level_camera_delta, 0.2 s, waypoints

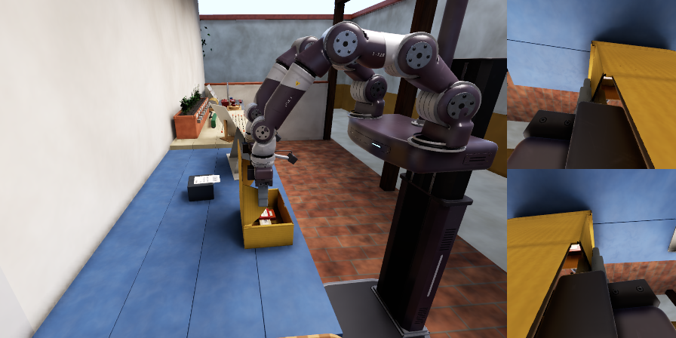R -3 391 915, -1 100 0, -20 0 98, 7. L 23 391 676, 0 100 0, -3 0 100, 7. Base. Camera 1344, -1 39 92, 100 1 0

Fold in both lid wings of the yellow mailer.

R502500486499526499494 L499500515500475499493 B500500500
